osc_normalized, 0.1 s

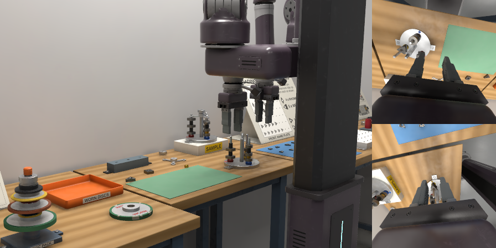R 247 -251 150, 0 -1 -100, -100 0 0, 31. L 237 -63 141, 0 -1 -100, 2 100 -1, 45. Base. Camera -811 1201 446, 70 -70 -17, -71 -71 0

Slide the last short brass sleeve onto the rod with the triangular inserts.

[0.055, 0.139, 0.000, 0.000, 0.000, 0.000, 0.34, 0.058, 0.136, -0.017, 0.002, -0.004, -0.020, 0.04, 0.000, 0.000, 0.000]
